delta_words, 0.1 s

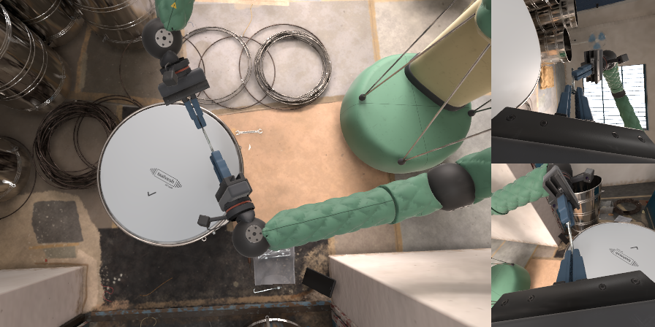R -109 787 226, 35 53 -77, -91 0 -41, 2. L -67 782 136, -41 17 90, 26 -92 29, 9. Camera 1534, 1 99 15, 100 -1 0

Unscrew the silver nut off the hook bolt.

R right 0 tipaway 0 close 2 L right 1 tipnear 1 cw 1 tipleft 3 open 15
